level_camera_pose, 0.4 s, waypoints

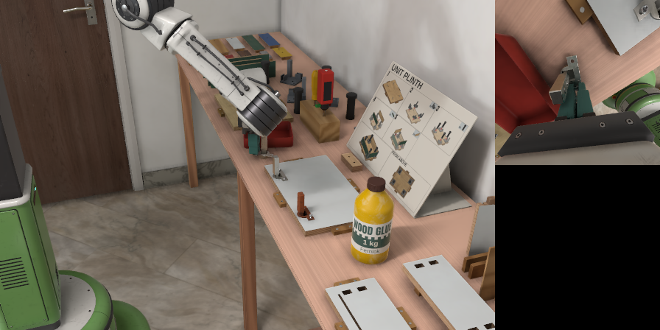R -3 853 1542, 0 100 0, -23 0 -97, 8. Camera 864, -1 51 86, 100 3 0
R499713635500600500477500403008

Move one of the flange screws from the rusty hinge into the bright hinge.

R499714635500600500477500403020
